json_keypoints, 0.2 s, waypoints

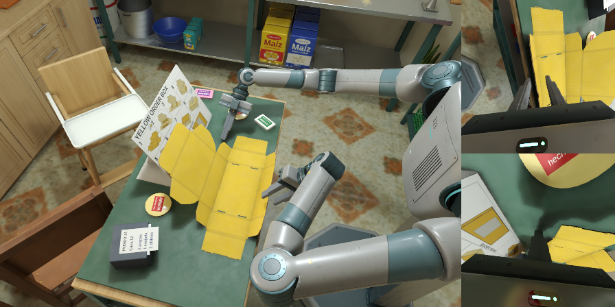R 734 -210 36, 18 68 -71, -98 12 -13, 0. L 499 64 97, 50 0 -86, 86 0 50, 40. Base. Camera 524 606 1004, 13 -60 -79, -97 -24 2
{"right": {"points": [713.2, -291.8, 121.2, 744.1, -211.0, 37.4, 724.4, -208.7, 34.8]}, "left": {"points": [438.2, 64.3, 201.2, 524.3, 64.4, 112.5, 472.8, 64.1, 82.5]}, "base": [0.0, 0.0, 0.000]}

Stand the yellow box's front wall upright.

{"right": {"points": [713.2, -291.8, 121.1, 744.1, -211.0, 37.3, 724.2, -208.6, 34.7]}, "left": {"points": [430.8, 65.5, 174.9, 522.4, 65.6, 93.2, 480.7, 65.5, 62.8]}, "base": [0.1, -0.1, 0.000]}
